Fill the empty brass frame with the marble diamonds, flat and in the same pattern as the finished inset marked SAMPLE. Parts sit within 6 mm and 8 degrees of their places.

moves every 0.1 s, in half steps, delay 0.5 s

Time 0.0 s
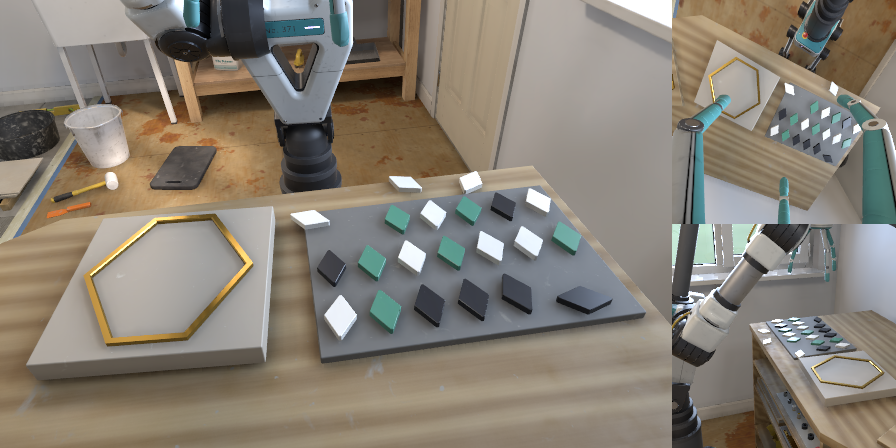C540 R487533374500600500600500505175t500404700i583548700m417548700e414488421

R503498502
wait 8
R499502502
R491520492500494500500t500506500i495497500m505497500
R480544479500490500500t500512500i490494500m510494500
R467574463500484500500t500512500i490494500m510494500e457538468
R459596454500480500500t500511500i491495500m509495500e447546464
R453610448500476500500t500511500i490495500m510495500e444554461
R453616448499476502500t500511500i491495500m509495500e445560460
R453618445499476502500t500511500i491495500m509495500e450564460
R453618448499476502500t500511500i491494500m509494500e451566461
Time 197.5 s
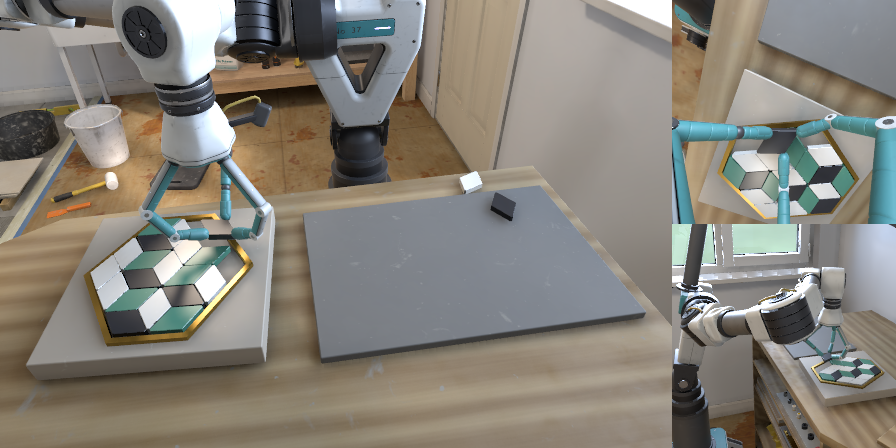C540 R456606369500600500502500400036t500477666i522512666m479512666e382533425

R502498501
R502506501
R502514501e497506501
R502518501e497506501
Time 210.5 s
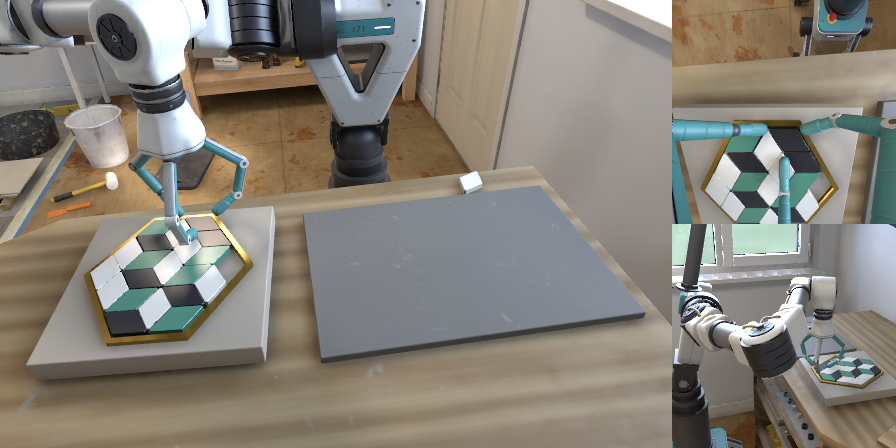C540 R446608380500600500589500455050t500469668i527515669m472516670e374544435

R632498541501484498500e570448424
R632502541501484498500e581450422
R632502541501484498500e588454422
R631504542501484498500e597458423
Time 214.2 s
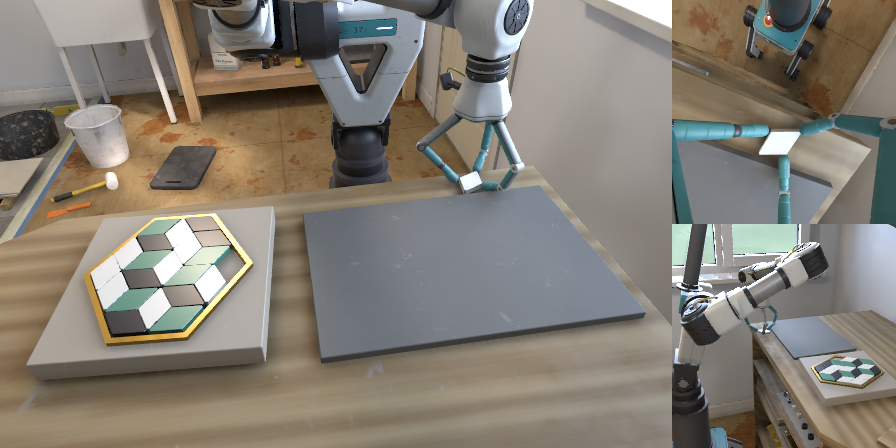C540 R553619413502600499600498501041t500474668i523514668m477514668e469520387

Rt500504499
Rt500505498i491495496m509495496
Rt500506498i490495495m510494495
hold
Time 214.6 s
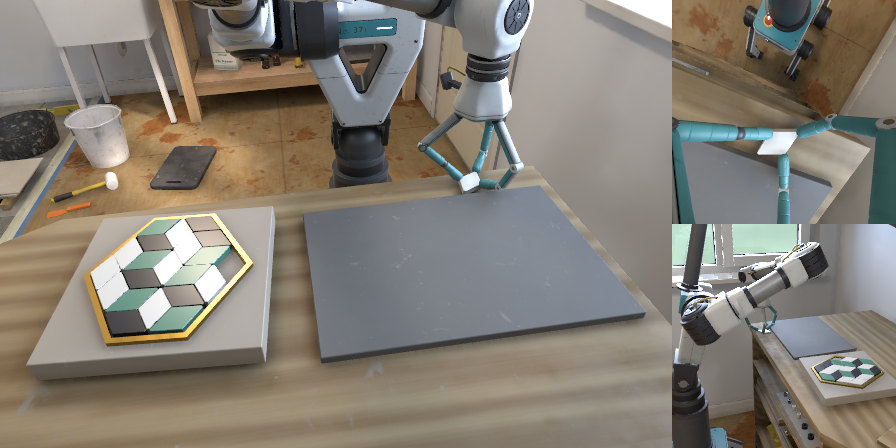C540 R553619413502600499600498501036t500478665i522512666m478512666e469520388

hold
R502490501
R502480501
R492472497500498500500
R480468491500494500500
R455472476499490502500
R435476464499488502500e420498500
R414484452500484500500e392508501
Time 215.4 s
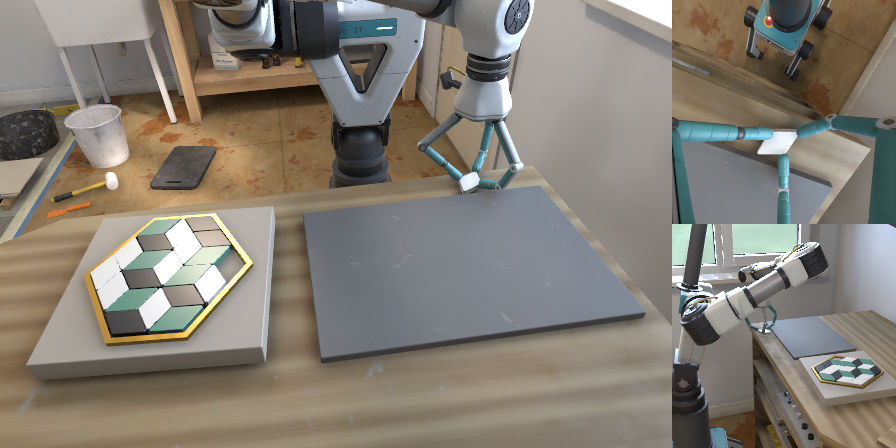C540 R553618413502600499600498501036t500477665i522512666m478512666e469519388

R398490444502482501500
R387498439501482503500
R385500438501482503500
R386500440499482502500e372530523
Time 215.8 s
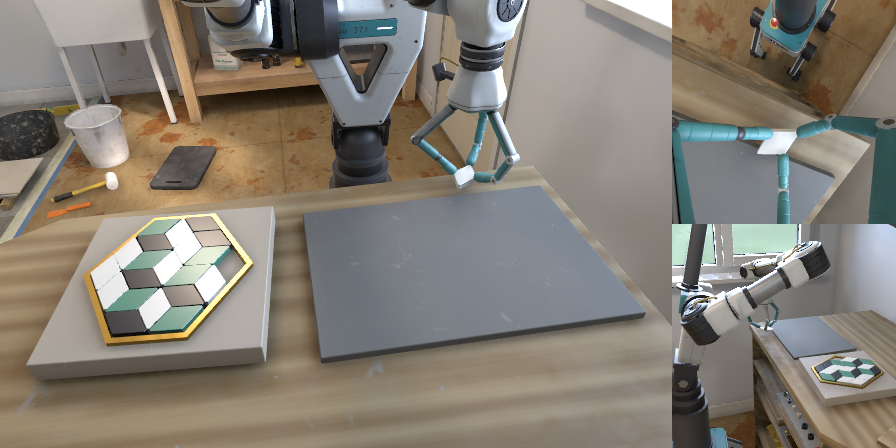C540 R547614409501600498600499506036t500477665i522512666m478512666e460518388

R387500439499480502500e375534530
R385496438499480502500e377530537
R385494438501480503500e386536542
R385490438501482503500e389534547
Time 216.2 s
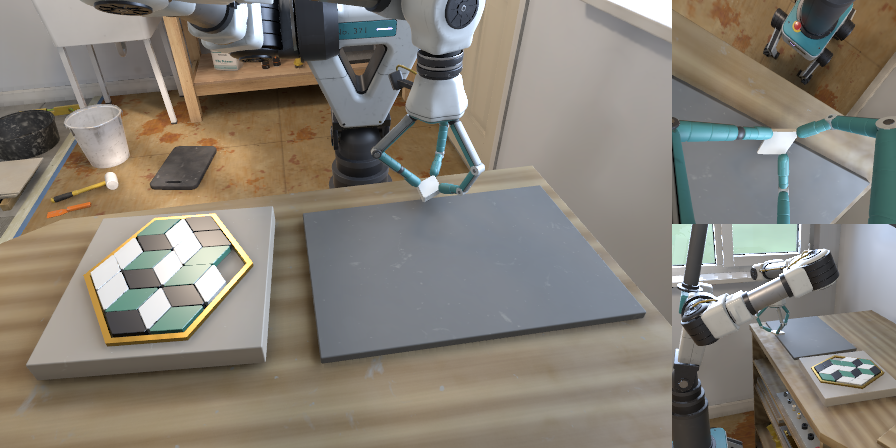C540 R526613397502600499598499518036t500477665i522512666m478512666e438522389

R385486438501482503500e399534552
R385482438501482503500e406530554
R387480439501482503500e416530554
R387478439499482502500e425532555
